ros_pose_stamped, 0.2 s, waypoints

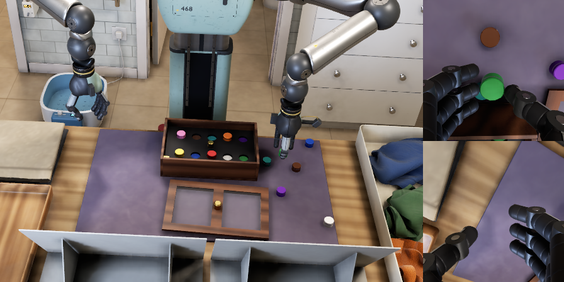R 397 -338 185, 0 0 -100, -50 87 0, 35, tips 0 -27 145, 23 26 147, 0 26 147, -23 25 147. L 426 257 94, -1 0 -100, 99 -14 -1, 27, tips 0 21 145, 23 -25 146, 0 -23 146, -23 -24 146. Base. Camera 1822 -46 1314, -76 4 -65, 1 100 6
right_pose: {position: {x: 0.3965, y: -0.3381, z: 0.1847}, orientation: {x: -0.258, y: 0.966, z: 0.001, w: 0.002}}
right_gripper: {position: 0.0354}
right_thumb: {thumb_x: 0.0000, thumb_y: -0.0271, thumb_z: 0.1446}
right_index: {index_x: 0.0230, index_y: 0.0256, index_z: 0.1469}
right_middle: {middle_x: 0.0000, middle_y: 0.0260, middle_z: 0.1472}
right_ring: {ring_x: -0.0230, ring_y: 0.0254, ring_z: 0.1468}
left_pose: {position: {x: 0.4257, y: 0.2573, z: 0.0941}, orientation: {x: -0.754, y: -0.657, z: 0.004, w: 0.003}}
left_gripper: {position: 0.0268}
left_thumb: {thumb_x: 0.0000, thumb_y: 0.0214, thumb_z: 0.1448}
left_index: {index_x: 0.0230, index_y: -0.0246, index_z: 0.1464}
left_middle: {middle_x: 0.0000, middle_y: -0.0231, middle_z: 0.1465}
left_ring: {ring_x: -0.0230, ring_y: -0.0239, ring_z: 0.1461}
base: {forward: 0.0000, left: 0.0000, turn_left: 0.000}

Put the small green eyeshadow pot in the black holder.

right_pose: {position: {x: 0.3965, y: -0.3380, z: 0.1844}, orientation: {x: -0.258, y: 0.966, z: 0.001, w: 0.002}}
right_index: {index_x: 0.0230, index_y: 0.0257, index_z: 0.1468}
right_middle: {middle_x: 0.0000, middle_y: 0.0258, middle_z: 0.1470}
right_ring: {ring_x: -0.0230, ring_y: 0.0256, ring_z: 0.1467}
left_pose: {position: {x: 0.4247, y: 0.2925, z: 0.0725}, orientation: {x: -0.813, y: -0.582, z: 0.004, w: 0.003}}
left_gripper: {position: 0.0267}
left_thumb: {thumb_x: 0.0000, thumb_y: 0.0211, thumb_z: 0.1448}
left_index: {index_x: 0.0230, index_y: -0.0245, index_z: 0.1465}
left_ring: {ring_x: -0.0230, ring_y: -0.0240, ring_z: 0.1461}
base: {forward: 0.0001, left: -0.0001, turn_left: 0.000}
